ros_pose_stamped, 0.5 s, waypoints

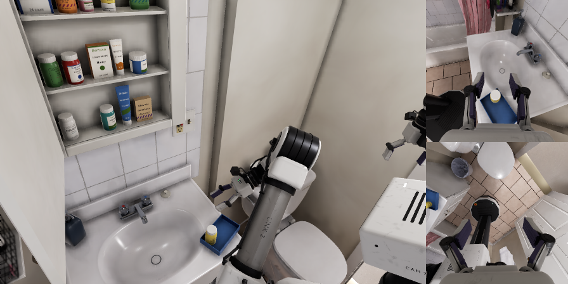R 563 -248 1361, 0 0 -100, 0 -100 0, 96. L 443 330 1140, -39 74 -54, 89 46 0, 50. Camera -179 289 1867, 80 10 -60, 17 -98 7
right_pose: {position: {x: 0.5633, y: -0.2485, z: 1.3608}, orientation: {x: 1.000, y: 0.000, z: -0.002, w: 0.000}}
right_gripper: {position: 0.0960}
left_pose: {position: {x: 0.4433, y: 0.3299, z: 1.1395}, orientation: {x: -0.456, y: -0.751, z: -0.247, w: 0.409}}
left_gripper: {position: 0.0502}

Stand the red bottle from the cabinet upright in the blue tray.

right_pose: {position: {x: 0.5635, y: -0.2487, z: 1.3614}, orientation: {x: 1.000, y: 0.000, z: -0.001, w: 0.000}}
left_pose: {position: {x: 0.4426, y: 0.3458, z: 1.1615}, orientation: {x: -0.470, y: -0.744, z: -0.252, w: 0.402}}
